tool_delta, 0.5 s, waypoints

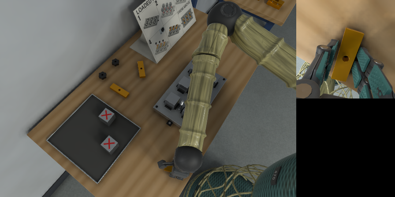R 138 856 130, 0 100 0, 26 0 97, 38. Base. Camera 855, 2 88 47, 100 -2 0

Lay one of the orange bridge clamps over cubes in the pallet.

R500500500500500499479 B500500500
